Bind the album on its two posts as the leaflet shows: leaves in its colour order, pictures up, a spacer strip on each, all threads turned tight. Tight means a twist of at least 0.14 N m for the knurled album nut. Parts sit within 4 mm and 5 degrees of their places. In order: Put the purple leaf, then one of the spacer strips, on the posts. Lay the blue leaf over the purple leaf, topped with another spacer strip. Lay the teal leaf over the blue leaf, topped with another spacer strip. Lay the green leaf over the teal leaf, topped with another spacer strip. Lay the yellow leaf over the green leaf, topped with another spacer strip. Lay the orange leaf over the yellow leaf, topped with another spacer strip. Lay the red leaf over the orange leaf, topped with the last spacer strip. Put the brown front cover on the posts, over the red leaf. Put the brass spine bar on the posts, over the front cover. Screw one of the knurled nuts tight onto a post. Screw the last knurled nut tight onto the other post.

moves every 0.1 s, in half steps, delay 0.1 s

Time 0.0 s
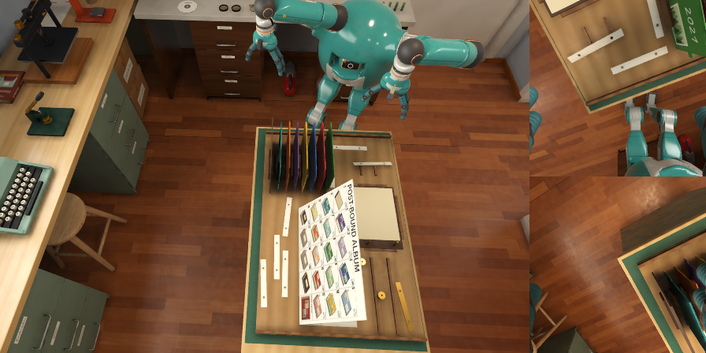C562 R500724494501600501589500454126t500425646i512574647m488574647e564692520 L605721441500600500411500546126t500575645i512426647m488426647e669689469

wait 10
B500499500
B502497500
B504495501
B505492501
B506489501
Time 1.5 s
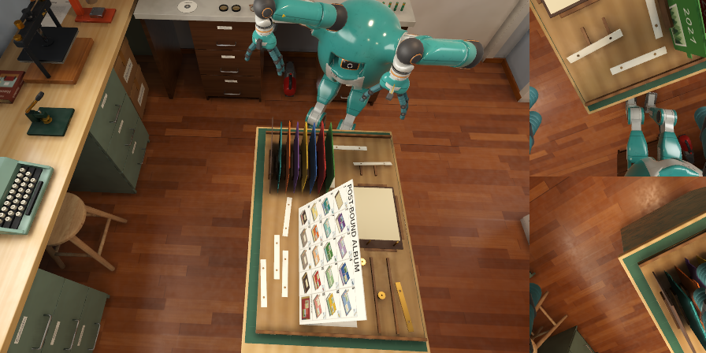C562 R499723494501600501589500454126t500425646i512574647m488574647e562692520 L604721441500600500411500546126t500575645i512426647m488426647e666689469

B508487501
B510485501
B512482502
B513479502
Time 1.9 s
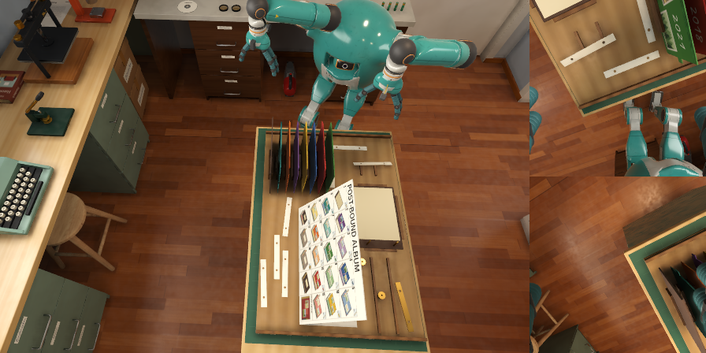C562 R492723493501600501589500454126t500425646i512574647m488574647e554692519 L597721440500600500411500545126t500575645i512426647m488426647e659689469

B514477502
B516475502
B517473503
B519471503
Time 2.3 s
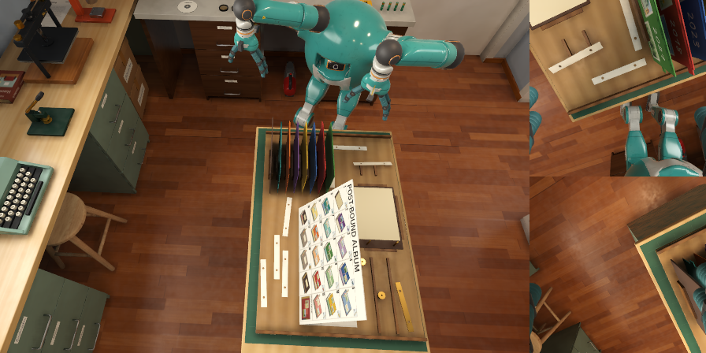C562 R481723491501600501589500455126t500425646i512574647m488574647e542692518 L586721439500600500411500545126t500575645i512426647m488426647e648689468

B520470503
B520468503
B521466503
B523464503
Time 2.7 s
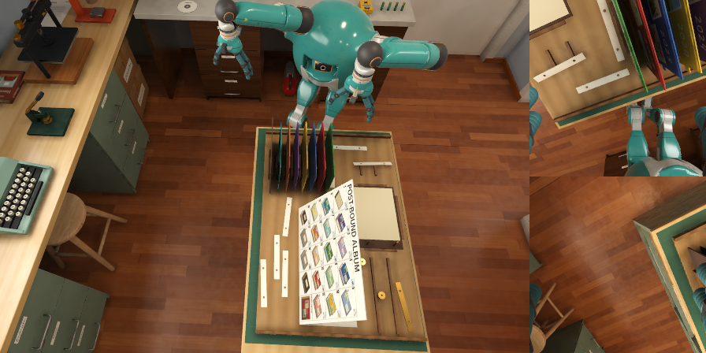C562 R466723488501600501590500456126t500425646i512574647m488574647e526692515 L572721437500600500410500544126t500575645i512426647m488426647e632689467

B524463503
B524463504
B524462504
B525461504
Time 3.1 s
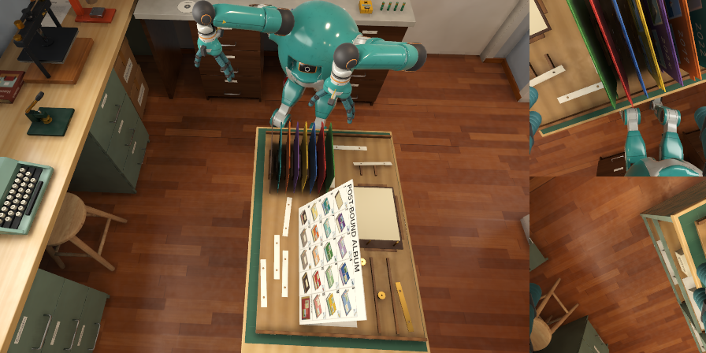C562 R447724485501600501590500457126t500425646i512574647m488574647e508692513 L554721435500600500410500543126t500575645i512426647m488426647e614689465

B525460503
B525460504
B526460504
B526460504
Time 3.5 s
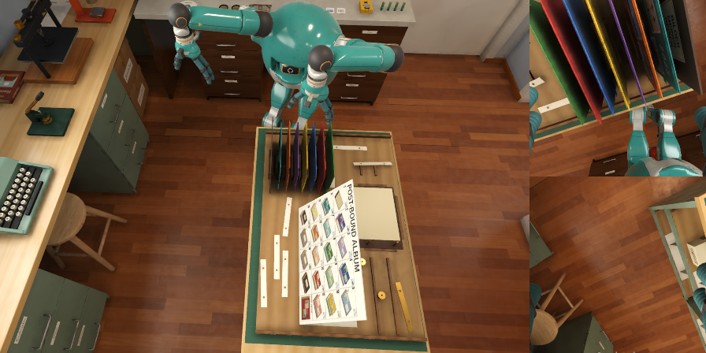C562 R428724482501600501591500458126t500425646i512574647m488574647e488692510 L535721433500600500409500542126t500575645i512426647m488426647e595689464

B526460503
B525460504
B525460504
B524461504
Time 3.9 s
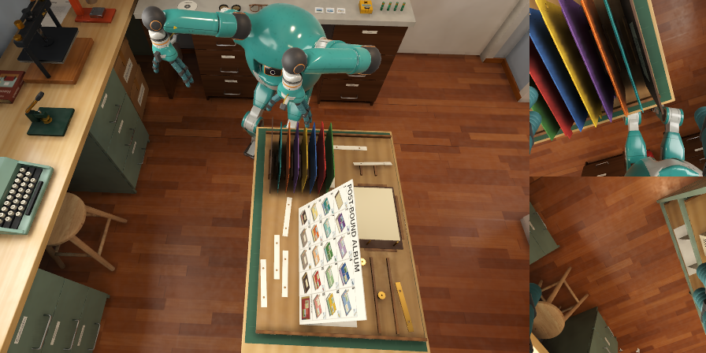C562 R409724478501600501591500459126t500425646i512574647m488574647e469692507 L517721430500600500409500541126t500575645i512426647m488426647e576689462

B524462503
B524463503
B523464503
B522466504
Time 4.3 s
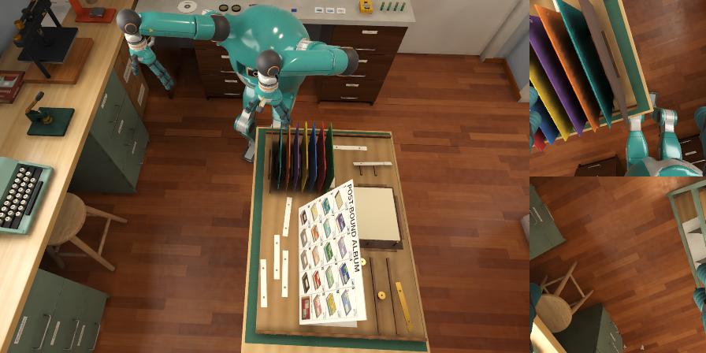C562 R391724474501600501592500460126t500425646i512574647m488574647e450692503 L499721427500600500408500540126t500575645i512426647m488426647e558689459

B521467503
B520469503
B518471503
B517473503
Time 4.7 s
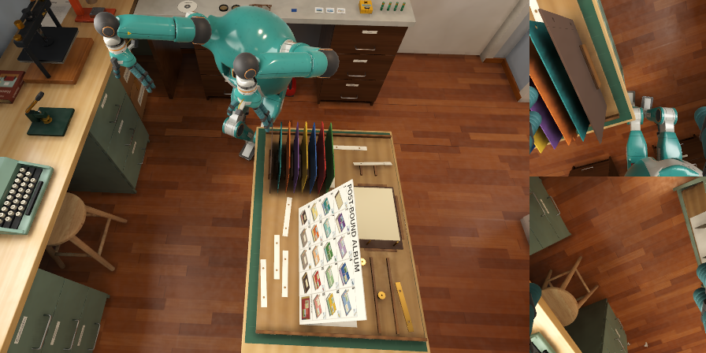C562 R375724470501600501592500461126t500425646i512574647m488574647e435692500 L484721425500600500408500539126t500575645i512426647m488426647e544689458

B516474502
B515476502
B514479502
B512481502
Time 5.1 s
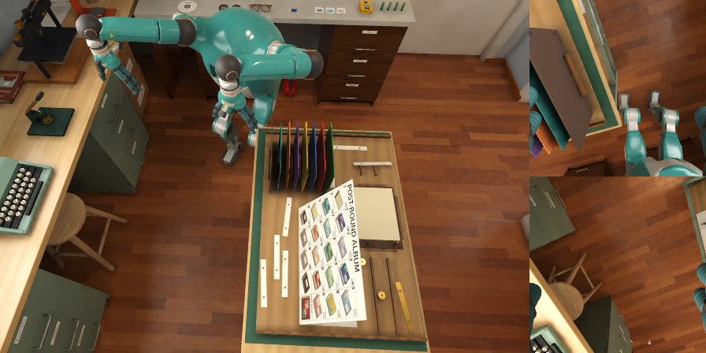C562 R363724468501600501592500461126t500425646i512574647m488574647e424692498 L472721423500600500408500538126t500575645i512426647m488426647e532689456

B510484502
B509486501
B507489501
B506491501
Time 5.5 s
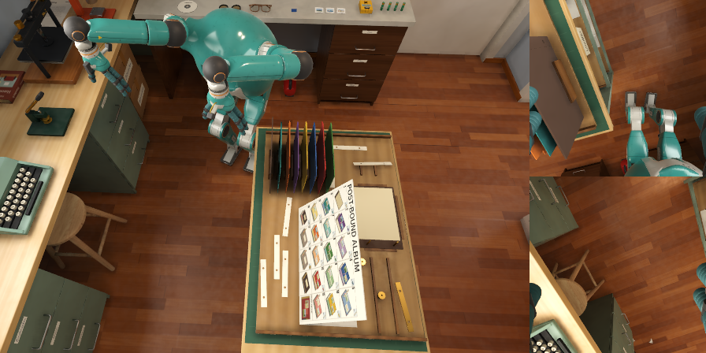C562 R356723466501600501592500462126t500425646i512574647m488574647e417692497 L465721422500600500408500538126t500575645i512426647m488426647e525689455

B504494501
B502496500
B503498500
B511495501
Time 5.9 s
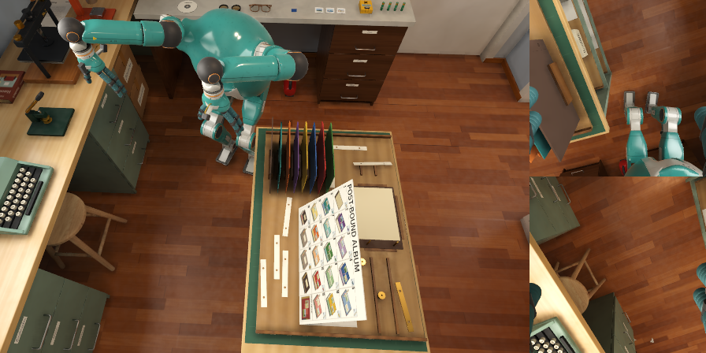C562 R353724465501600501592500462126t500425646i512574647m488574647e414692496 L462721421500600500407500538126t500575645i512426647m488426647e523689455

B524489502
B538483503
B548479504
B553478505
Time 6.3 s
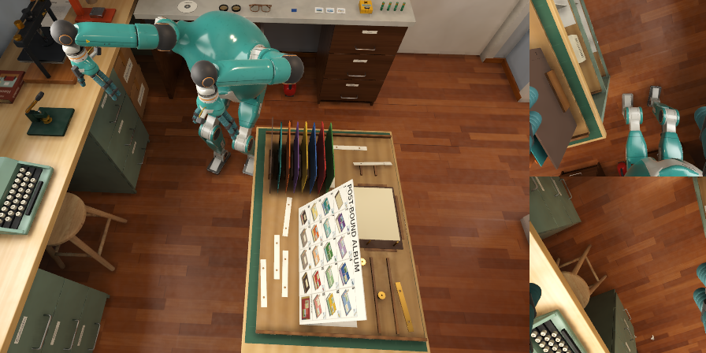C562 R345723456500600500593500463126t500425646i512574647m488574647e404692485 L454721413500600500407500537126t500575645i512426647m488426647e513689444

B552478505
B547480505
B537484504
B524490502
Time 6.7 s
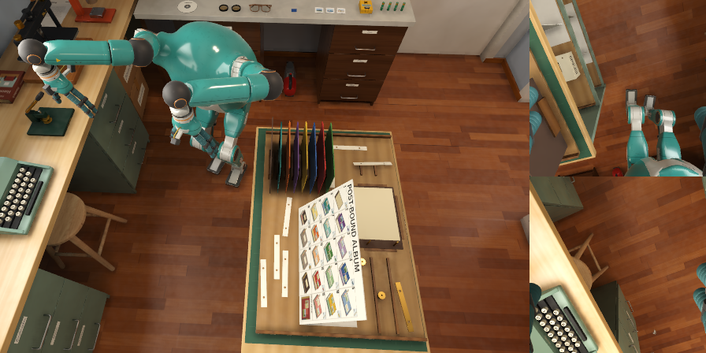C562 R329724437501600501593500464126t500425646i512574647m488574647e389692469 L439721395500600500407500536126t500575645i512426647m488426647e499689430

B509496500
hold
hold
hold
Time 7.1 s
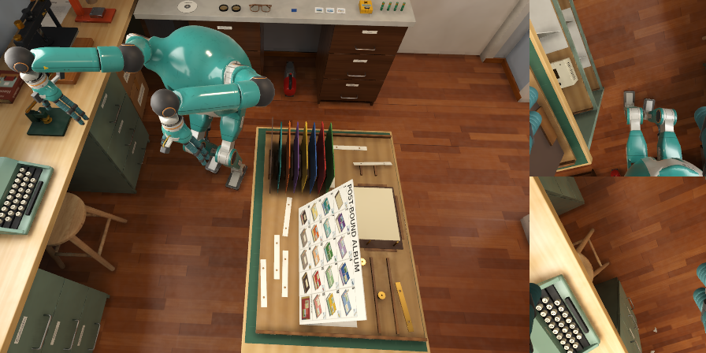C562 R327723434501600501593500464126t500425646i512574647m488574647e387692467 L437721393500600500407500536126t500575645i512426647m488426647e497689428

hold
hold
hold
hold
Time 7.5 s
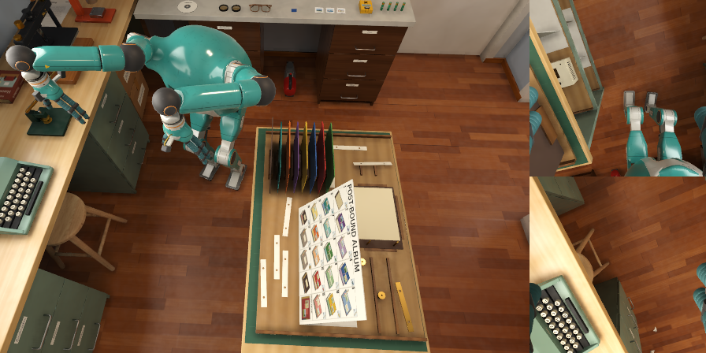C562 R327724434501600501593500464126t500425646i512574647m488574647e387692467 L437721393500600500407500536126t500575645i512426647m488426647e497689428

B503500500
B513499502
B528499504
B542498505
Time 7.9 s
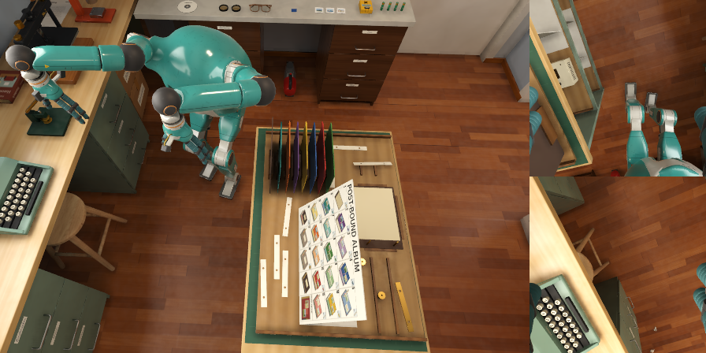C562 R326723432500600500593500464126t500425646i512574647m488574647e385692462 L436720391500600500406500535126t500575645i512426647m488426647e495689423

B553498506
B559497507
B560497507
B556498507
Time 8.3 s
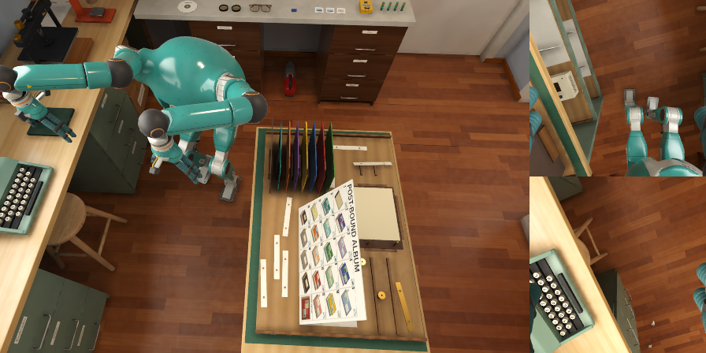C562 R318724408501600501594500466126t500425646i512574647m488574647e377692439 L429721369500600500406500534126t500575645i512426647m488426647e488689402

B550498506
B540498505
B527499503
B513500502
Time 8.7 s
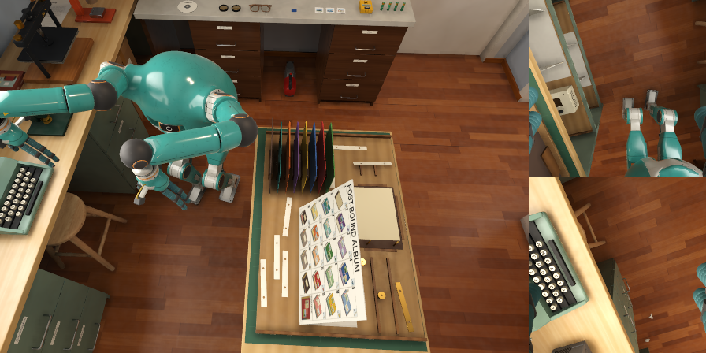C562 R312724387501600501595500468126t500425646i512574647m488574647e371692421 L424721349500600500405500532126t500575645i512426647m488426647e482689387

B508504501
B515511503
B527519504
B535524505
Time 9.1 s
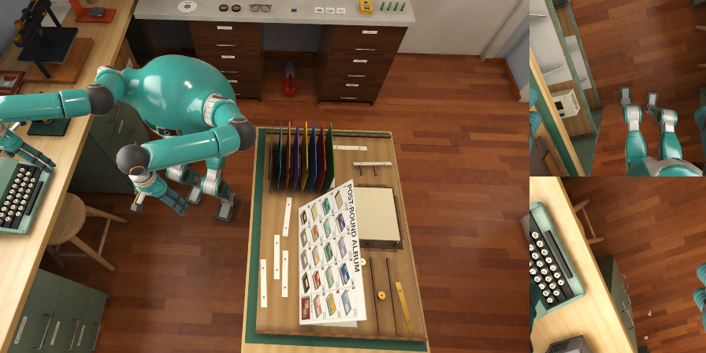C562 R314723382501600500595499468126t500425646i512574647m488574647e374692414 L426720346500600499405500531126t500575645i512426647m488426647e485689380

B534522505
B524516504
hold
hold
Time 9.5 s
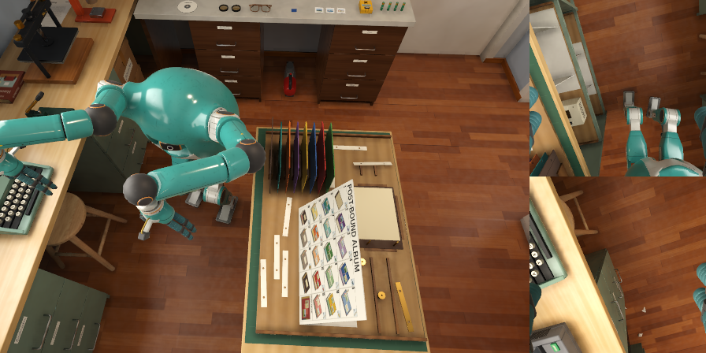C562 R320724363500600501595500470126t500425646i512574647m488574647e378692401 L432722328500600501405500530126t500575645i512426647m488426647e490689368

hold
hold
hold
hold
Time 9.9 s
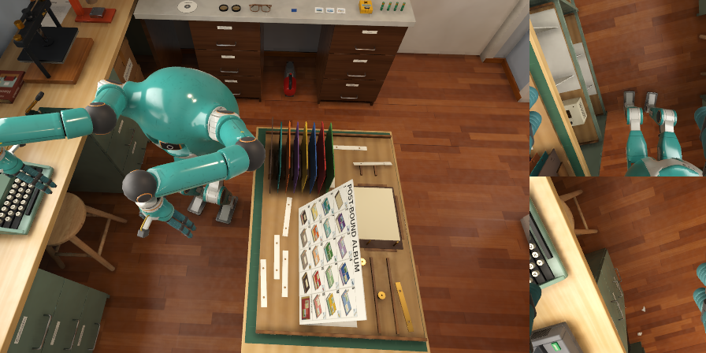C562 R319724366501600501595500469126t500425646i512574647m488574647e378692402 L431721330500600500405500530126t500575645i512426647m488426647e489689369

hold
L501500501t500499500i500501500m500501500
L511510494500498500500t500491500i500509500m500509500
L522522491t500488500i500512500m500512500
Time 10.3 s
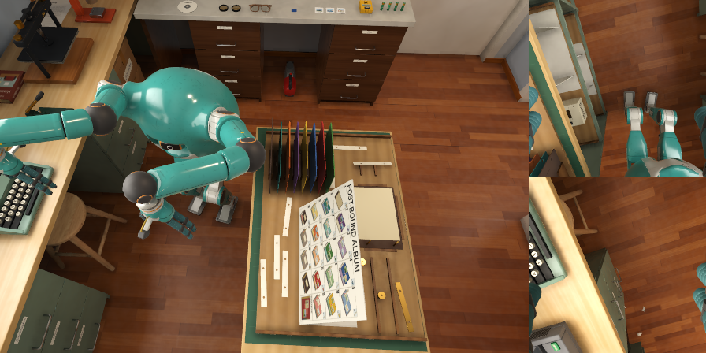C562 R319723365501600501595500470126t500425646i512574647m488574647e378692402 L432721330500600500405500530126t500574646i512427647m488427647e490690369

L526526489500496500500t500489500i500511500m500511500
L526526489500496500500t500491500i500511500m500511500
L529528489500496500500t500493500i500511500m500511500
L532532489500496500500t500494500i500511500m500511500
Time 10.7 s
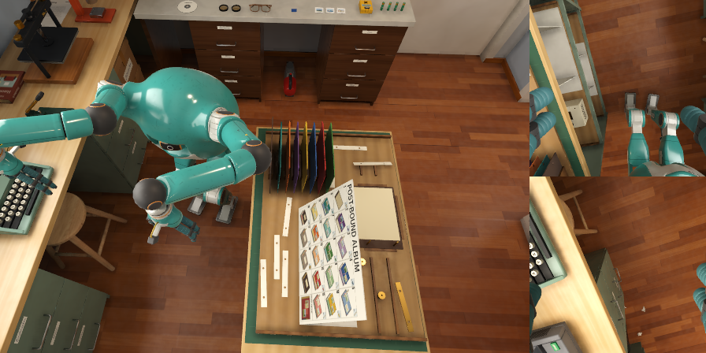C562 R319723365501600501595500470126t500425646i512574647m488574647e378692402 L437727328500600500404500528102t500561646i512441647m488441647e496693369

L534532487500496500500t500494500i500511500m500511500
L532532486500496500500t500494499i500511497m500511497
L532530486500496500500t500493499i500511493m500511493
L534530487500496500500t500492499i500512487m500512487
